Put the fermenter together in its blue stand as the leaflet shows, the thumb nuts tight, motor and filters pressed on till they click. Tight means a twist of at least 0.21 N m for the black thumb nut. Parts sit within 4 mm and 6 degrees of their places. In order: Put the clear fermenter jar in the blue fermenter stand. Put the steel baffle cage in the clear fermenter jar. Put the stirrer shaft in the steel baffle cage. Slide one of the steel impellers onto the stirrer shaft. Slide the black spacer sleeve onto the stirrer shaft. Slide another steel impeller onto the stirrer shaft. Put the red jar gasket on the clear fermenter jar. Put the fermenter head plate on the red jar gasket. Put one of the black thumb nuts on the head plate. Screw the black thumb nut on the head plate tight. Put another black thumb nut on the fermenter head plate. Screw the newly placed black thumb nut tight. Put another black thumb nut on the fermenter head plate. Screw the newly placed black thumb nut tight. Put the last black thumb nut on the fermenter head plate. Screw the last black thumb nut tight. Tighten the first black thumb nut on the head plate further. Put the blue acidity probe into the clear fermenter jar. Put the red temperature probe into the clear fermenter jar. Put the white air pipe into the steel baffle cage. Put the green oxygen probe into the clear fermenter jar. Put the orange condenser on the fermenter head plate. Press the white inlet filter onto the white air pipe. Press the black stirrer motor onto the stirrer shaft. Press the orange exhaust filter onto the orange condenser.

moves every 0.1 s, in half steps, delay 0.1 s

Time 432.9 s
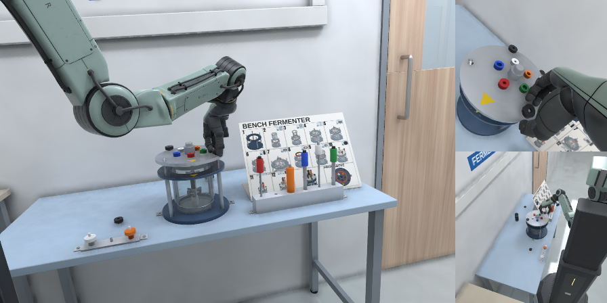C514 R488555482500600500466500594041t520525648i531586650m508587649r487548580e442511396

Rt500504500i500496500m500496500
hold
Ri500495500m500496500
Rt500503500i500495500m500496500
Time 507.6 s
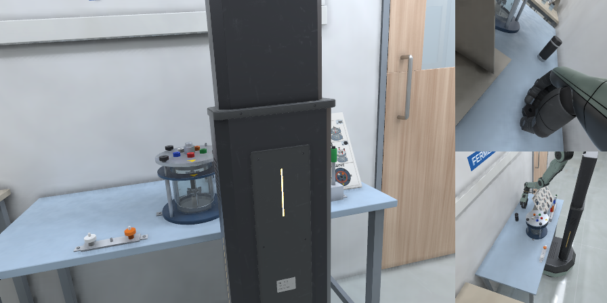C514 R535606572500600500400500493028t520532648i531580650m508579649r487548580e535502513

Ri500496500m500496500
Rt499504500i500496500m500499500
Rt499499500i500499500m500501500
Rt500509498i499497499m500496499r500500498
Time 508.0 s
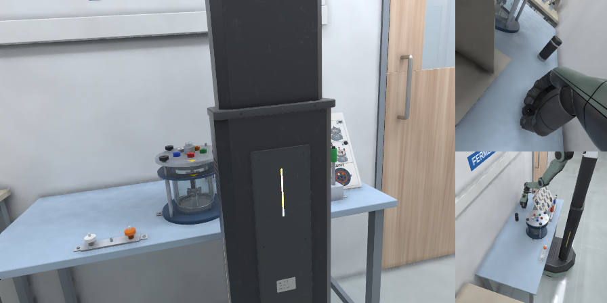C514 R535605572500600500400500493023t520533649i531576650m508576650r487548580e535502513

Rt501519495i499493498m500491497r500500496
Rt502527491i498489496m499488495
Rr500500496
Ri498488496m499487495r500500497
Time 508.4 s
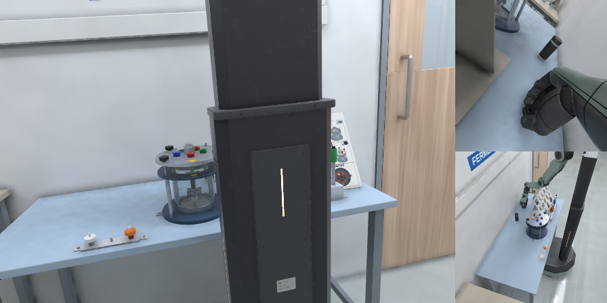C514 R535606572500600500400500493020t520536648i531575650m508576650r487548577e535502513

Rt502524492r500500497
Rr500500497
Rr500501497
hold
